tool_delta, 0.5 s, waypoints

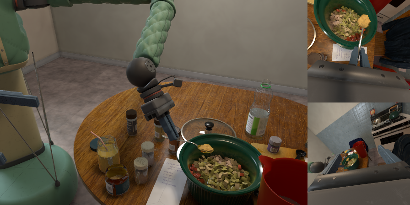R -226 247 340, 99 8 -8, -10 22 -97, 110. L 54 475 607, 45 78 -45, -46 -23 -86, 8. Camera 652, 0 51 86, 100 1 0

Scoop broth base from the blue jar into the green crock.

R501500500 L529504509482476445492
